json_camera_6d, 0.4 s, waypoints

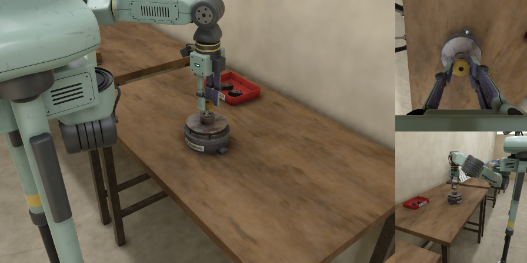R 26 -84 1055, 0 84 55, 63 -43 65, 34. Base. Camera 1404, 0 -83 -55
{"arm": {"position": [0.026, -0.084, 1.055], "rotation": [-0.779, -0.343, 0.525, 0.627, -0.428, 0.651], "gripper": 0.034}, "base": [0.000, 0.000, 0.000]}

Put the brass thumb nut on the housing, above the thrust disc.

{"arm": {"position": [0.026, -0.075, 1.061], "rotation": [-0.779, -0.343, 0.525, 0.627, -0.428, 0.651], "gripper": 0.000}, "base": [0.000, 0.000, 0.000]}
